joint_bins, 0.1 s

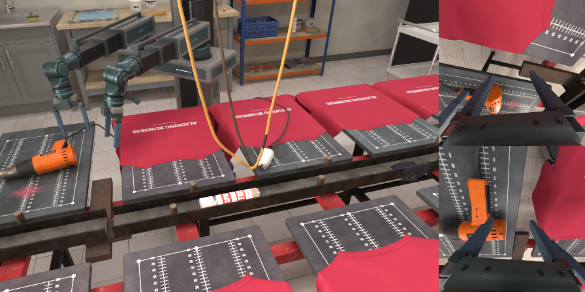R joints -14 112 146 9 -83 -31, 711 30 107, 8 18 -98, -70 71 7, 80. L joints 6 87 103 8 -78 -31, 692 201 110, 22 -12 -97, 42 91 -2, 80. Torso joints 652. Camera 1366 1064 741, -72 -43 -55, -50 87 -2

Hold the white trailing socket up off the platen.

125 126 126 130 133 132 255 135 125 125 127 125 126 254 128
